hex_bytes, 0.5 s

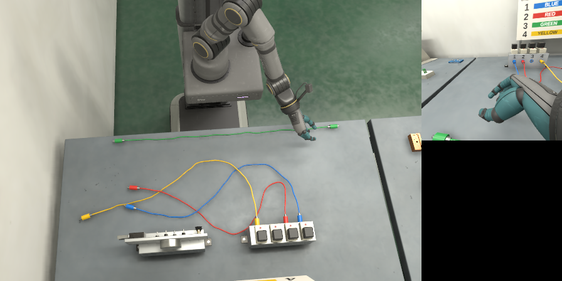R 355 1213 518, 74 66 -10, -14 0 -99, 16, tips 13 19 105, 13 60 105, 5 36 62. Base. Camera 1282, 0 93 37, 100 0 0

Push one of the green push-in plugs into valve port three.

7D96829F395D7FE6B1CC3800800800800800800800800800800800800
